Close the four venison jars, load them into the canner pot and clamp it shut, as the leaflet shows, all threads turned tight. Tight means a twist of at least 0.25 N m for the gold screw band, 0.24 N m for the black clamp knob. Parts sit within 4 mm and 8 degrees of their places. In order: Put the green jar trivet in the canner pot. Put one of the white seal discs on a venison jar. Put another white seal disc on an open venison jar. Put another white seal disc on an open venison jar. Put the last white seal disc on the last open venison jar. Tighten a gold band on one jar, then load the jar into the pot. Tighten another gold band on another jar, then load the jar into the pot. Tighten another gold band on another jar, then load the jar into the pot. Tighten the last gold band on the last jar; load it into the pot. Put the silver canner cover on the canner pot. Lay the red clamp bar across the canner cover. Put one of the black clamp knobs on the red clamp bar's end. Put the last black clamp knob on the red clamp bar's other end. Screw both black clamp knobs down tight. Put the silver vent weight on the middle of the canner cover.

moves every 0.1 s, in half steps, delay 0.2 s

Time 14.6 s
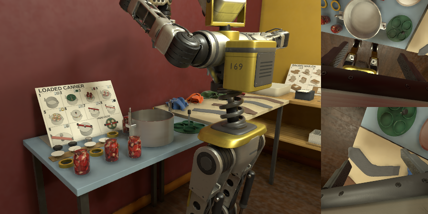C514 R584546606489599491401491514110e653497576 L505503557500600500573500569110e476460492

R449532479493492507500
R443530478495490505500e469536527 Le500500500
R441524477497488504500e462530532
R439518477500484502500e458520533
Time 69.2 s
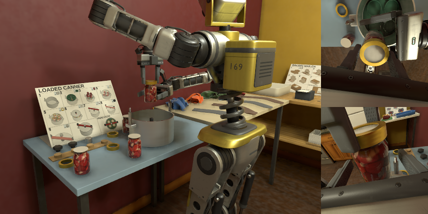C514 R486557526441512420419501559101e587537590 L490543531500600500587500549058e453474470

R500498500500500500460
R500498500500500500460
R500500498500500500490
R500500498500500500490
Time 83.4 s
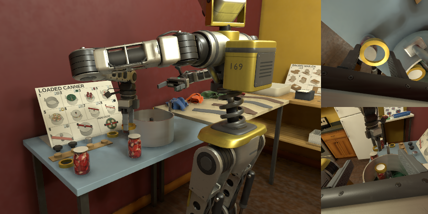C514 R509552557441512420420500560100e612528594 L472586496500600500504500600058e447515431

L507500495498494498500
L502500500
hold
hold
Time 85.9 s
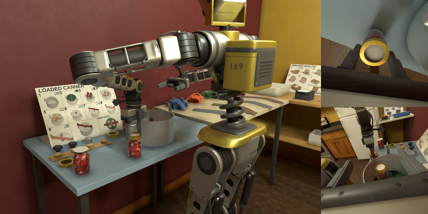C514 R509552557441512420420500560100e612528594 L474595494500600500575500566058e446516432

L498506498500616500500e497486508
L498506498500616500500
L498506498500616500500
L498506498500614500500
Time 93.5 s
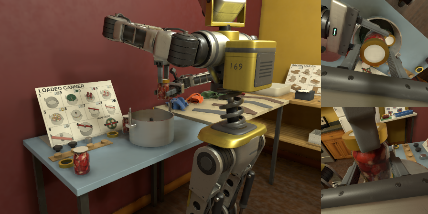C514 R501557541441512420420500560059e604533593 L505543546500600501440501420058e459486490

L500500500500606500500
L500500500500598500500e500508502
L502498500500562500500
L502498500500526500500
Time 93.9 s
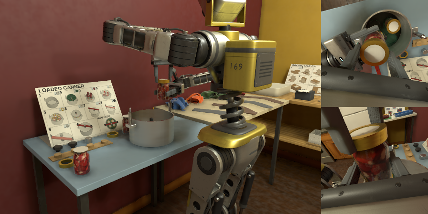C514 R501557541439513422421500561059e605533593 L505543546500600500401500485059e458489490

hold
hold
hold
hold
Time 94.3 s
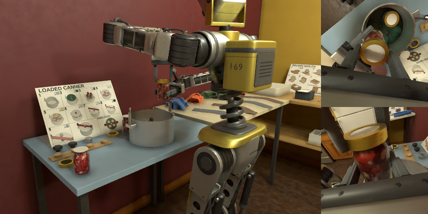C514 R501557541440512421421500561059e604533593 L505543546500600500400500503059e458489491

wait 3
R500498498500496502540
R500498498500496500540
R500500500500498500527
hold
R505500505
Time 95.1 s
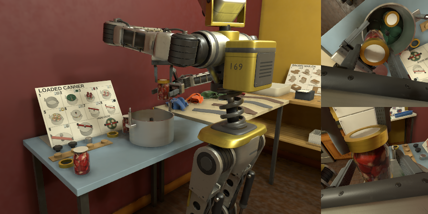C514 R501556541441512420420500560101e604533593 L505543546501600500400501504059e458489491

R510498512
R523496530 L500500500500498500500
R541492556 L500502500500494500500
R555490577 L500512500500484500500
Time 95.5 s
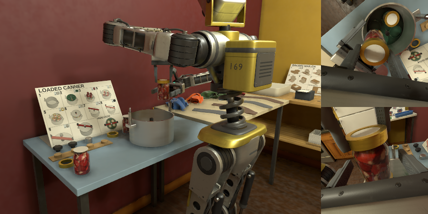C514 R503556543441512420420500559101e607532593 L505543546501600500400501504059e458489491

R562488584 L500528500500466502500
R562488584e545470500 L500546498500446502500
R559488580 L500560498500430500500
R548492563 L500568500500420500500
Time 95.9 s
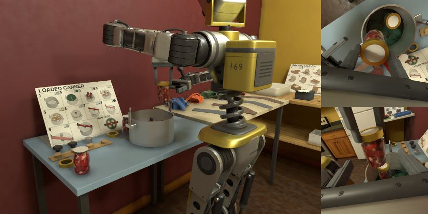C514 R515554560441512420420500560101e618527593 L505549546500600500401500484059e458492491

R530496540 L500572500500414500500e501528506
R513498519 L500574498500412500500e499528504
L500574498500412500500e505536509
R500500500 L500572500500412500500e503536507
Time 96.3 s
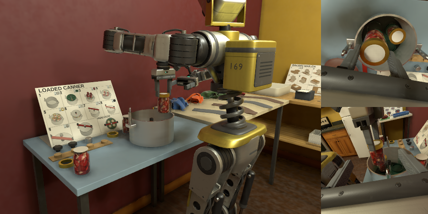C514 R524552572441512420420500560101e622524592 L505565546500600500429500430059e458499492

L500570500500414500500
L500562500500424500500
R500500498 L500552498500438500500
L500532498500458500500
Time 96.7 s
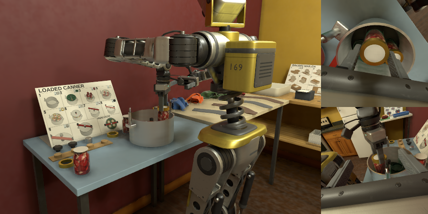C514 R525552572441512420420500560101e622524592 L505581546500600500487500401059e459508494

L500516498500478500500
L500504500500490500500
L500500500
hold
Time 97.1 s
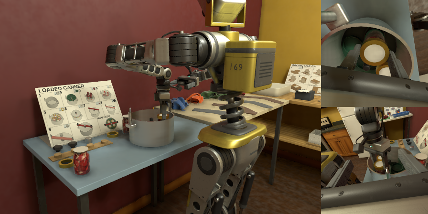C514 R524552572441512420420500560101e622524592 L505588545500600500514500401059e459512494

hold
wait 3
R500502502
hold
hold
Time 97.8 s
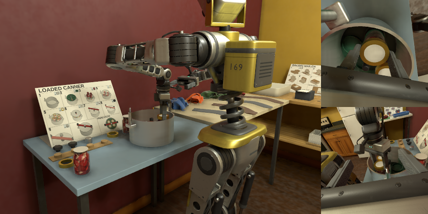C514 R524552572441512420420500560101e622524592 L505588545500600500515500401059e459512494

hold
L502502500
L502506500
L502512500
L502516500
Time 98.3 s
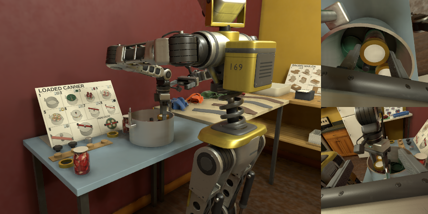C514 R524552572441512420420500560101e622524592 L505589546500600500515500401059e460512494

L502516500
L500512500
L500508500
L500504500
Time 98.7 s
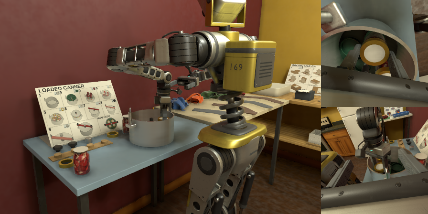C514 R524552572441512420420500560101e622524592 L505593546500600500515500401059e460514494

hold
hold
L500502500500500500515
hold
hold
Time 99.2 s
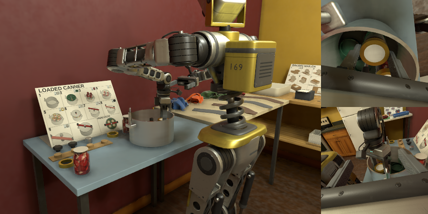C514 R524552572441512420420500560101e622524592 L505593546500600500515500401074e460515494

hold
L500498500
L500492500
L498476500500498500500
L496456497500494500500e491468494
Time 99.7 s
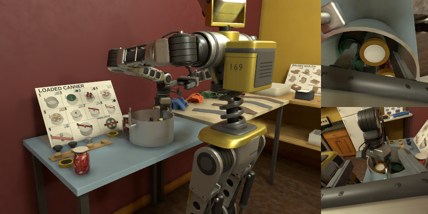C514 R524552572441512420420500560101e622524592 L505593546500600500515500401074e460515494

L487440492500486500500
L475432481500474500500
L455436468500460498500
L433448454500450500500
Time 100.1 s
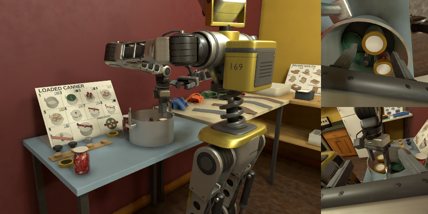C514 R525552572441512420420500560101e622524592 L502581544500600501526501403074e457507491

L419462441498444500500
L414470436498440500500e462476406
L410472435500440500500e469478399
L408474435500442500500e476484394
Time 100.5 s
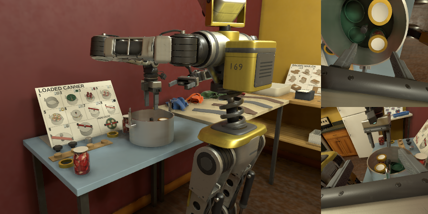C514 R524552572441512420420500560101e622524592 L486571532500600501563500423074e447501472

L408474433498442500500e486488398
L408474435498440500500
L412488436498440500500
L412502438500442500500
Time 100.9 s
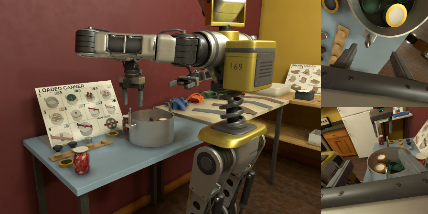C514 R524552572441512420420500560101e622524592 L465565517500600501591500459074e444499449

L414520438500442500500
L415538438498440500500
L417550441498440500500e511514451
L417554441500442502500e511512459
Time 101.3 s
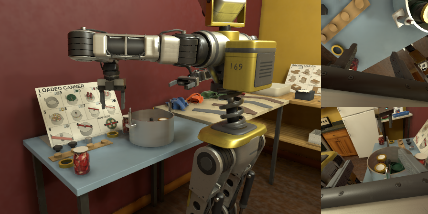C514 R524552572441512420420500560101e622524592 L446569503501600500600499504074e445502432

L417556441500442502500e510512465
L417556441500442500500
R500498500 L419556441500442500500
L419556441500442502500
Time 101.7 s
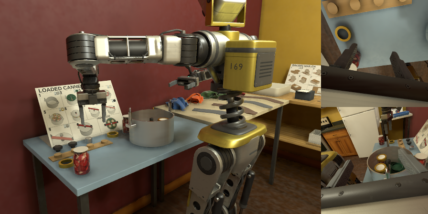C514 R524552572441512420420500560101e622524592 L427582490501600500588499547074e448505424

L424558446500446502500
L435564454500454500500
L453564467500466500500
L473560481500480502500
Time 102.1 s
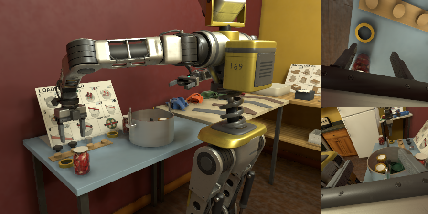C514 R525552572441512420420500560101e622524592 L411595478501600500562499579074e448509424

L487544492500490502500
L494526497
L498512502
hold
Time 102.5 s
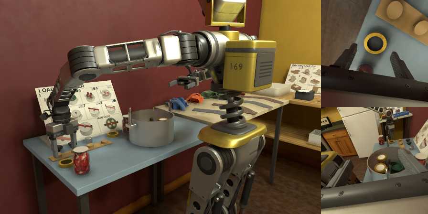C514 R524552572441512420420500560101e622524592 L407605475500600500553500585074e447513428

L502500500
hold
hold
L500508500
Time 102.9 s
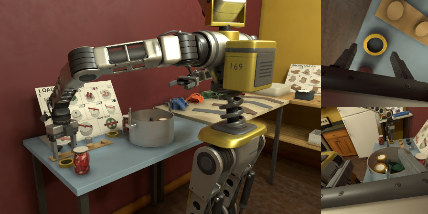C514 R525552572441512420420500560101e622524592 L407605475500600500554500584074e447513428

L500518500e496502513
L502538502
L501550504
L502544500
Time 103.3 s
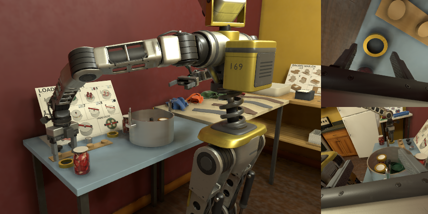C514 R525552572441512420420500560101e622524592 L407610475500600500554500584074e447515431

L500526500
hold
hold
L498500500500500500460
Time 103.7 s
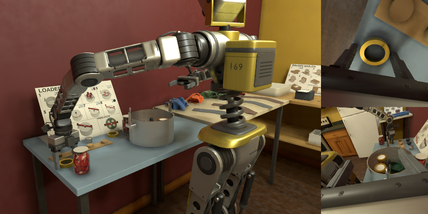C514 R524552572441512420420500560101e622524592 L407617476500600500554500584074e447518433

L498500500500500500460
L500500500500500500460
L500500500500500500490
L500500500500500500490
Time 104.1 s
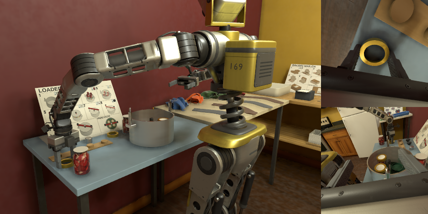C514 R524552572441512420420500560101e622524592 L407617476500600500554500584058e447518433

L500500500500500500490
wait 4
L500494500
L500486500
L500466500500494500500
L500446500500484500500
L502426498500466500500
L507416495500446500500
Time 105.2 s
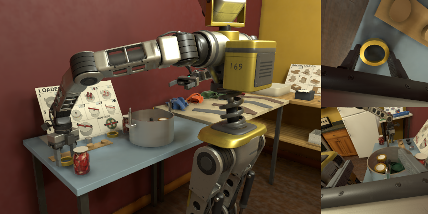C514 R524552572441512420420500560101e622524592 L407611476500600500551500586058e447515430

L519420487500426500500
L533432475500412498500e518470446
L547446464500406498500
L559458456500404498500
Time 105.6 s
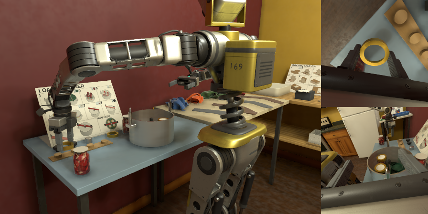C514 R524552572441512420420500560101e622524592 L410594474499600500507500600058e450507419

L561468454500408500500
L556478457500418500500
L542494469500438498500
L528508479500458498500
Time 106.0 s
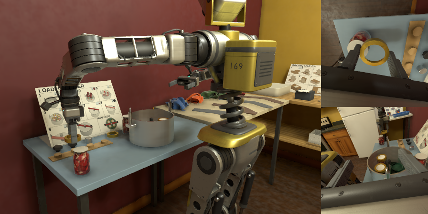C514 R525552572441512420420500560101e622524592 L422585464499600501440499580058e458505404

L514510488498478498500
L507508495498492500500
L502506500500498500500
hold
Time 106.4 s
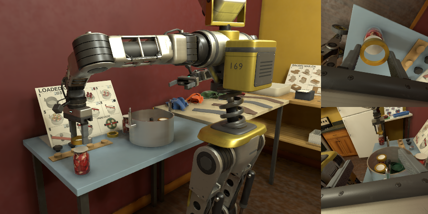C514 R524552572441512420420500560101e622524592 L428586460500600500421500561058e461505401

hold
hold
L500504500
L500510500
L500522500
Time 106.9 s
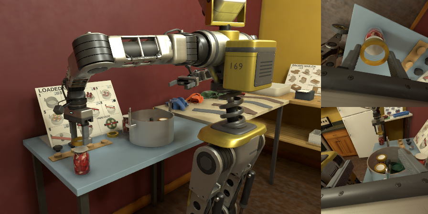C514 R524552572441512420420500560101e622524592 L428586460500600500421500561058e461505401

L500528500
L500524500
L500516500
L500508500
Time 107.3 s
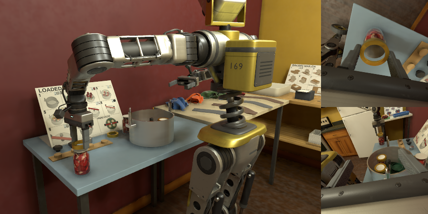C514 R524552572441512420420500560101e622524592 L428591460500600500421500561058e459506403

L500504500
hold
hold
hold
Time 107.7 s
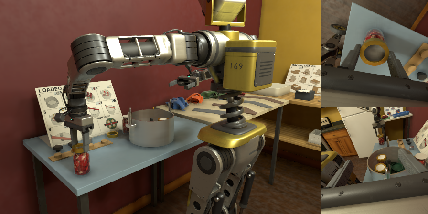C514 R525552572441512420420500560101e622524592 L428593460500600500421500561058e459506403

L500504500
L500508500
L500508500
L500506500500508500500
L500504500500548500500
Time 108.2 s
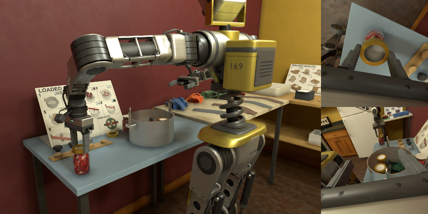C514 R524552572441512420420500560101e622524592 L428594460500600500421500561058e459506403

L502506500500592500500
L502506500500610500500
L500506498500614500500
L501506496500616500500
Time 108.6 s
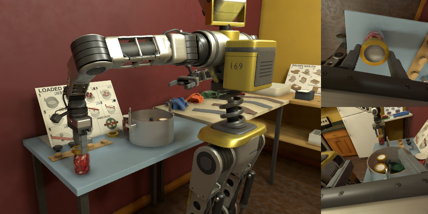C514 R525552572441512420420500560101e622524592 L428594460500600501456499590058e459506404

L501506496500616500500
L501506496500616500500
L499506496500616500500
L499506496500616500500
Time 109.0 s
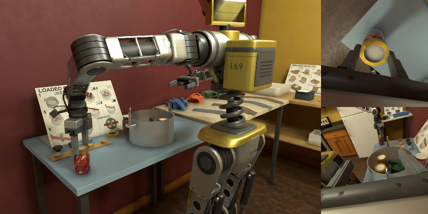C514 R525552572441512420420500560101e622524592 L428595460500600501541499591058e459506403

L499506496498616502500
L498506498498614502500
L498506498500614500500
L498506498500616500500
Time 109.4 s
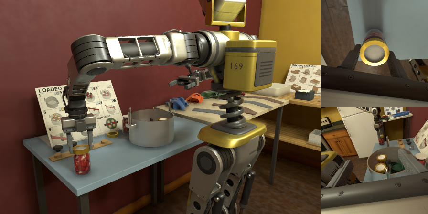C514 R525552572441512420420500560101e622524592 L428595460500600500596500527058e459506404

L498506498500616500500
L498506498500616500500
L498506498500616500500
L498506500500616500500
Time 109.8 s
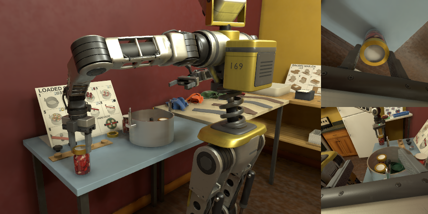C514 R525552572441512420420500560101e622524592 L428595460500600500576500435058e459507404

L498506500500616500500
L498506500500616500500e498498502
L498506500500616500500
L498506502500616500500
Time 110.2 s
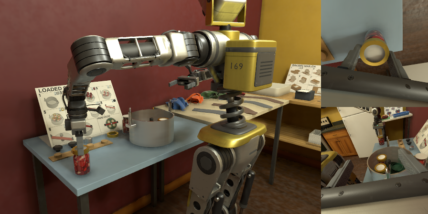C514 R525552572441512420420500560101e622524592 L428595460500600500510500401058e459507404

L500506502500608500500
L500506502500566500500
L502506500500524500500
hold
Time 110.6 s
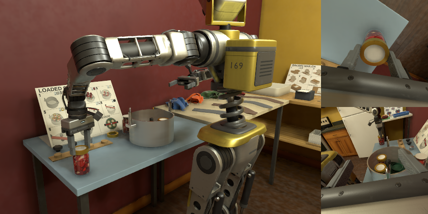C514 R525552572441512420420500560101e622524592 L428595460500600500436500423058e458507404

hold
L500500500
L502492500500498500500
L503472505500492500500
L506448513500484500500
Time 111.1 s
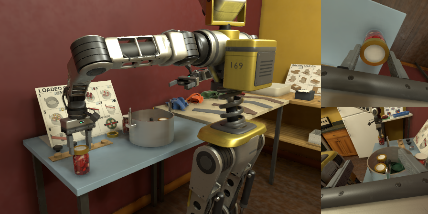C514 R524552572441512420420500560101e622524592 L428595460500600500432500426058e459506404

L515432529500462500500
L523422545502440500500
L532420559502420500500
L539424568500404500500
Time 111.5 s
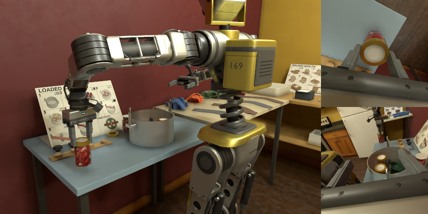C514 R524552572441512420420500560101e622524592 L430583464500600500450500413058e459505403

L540428574500398500500
L539430576500396500500
L540430574500394498500
L540430574502394498500e467488561
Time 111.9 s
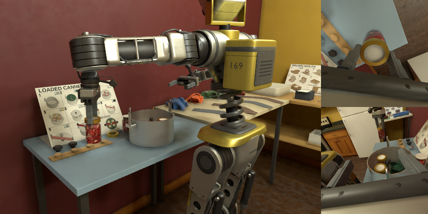C514 R524552572441512420420500560101e622524592 L438567479499600500520500402058e454506411

L542430574502396500500
R500500500 L541434576500396500500
R491502496 L543446579500394500500
R477502492 L546458583500394500500
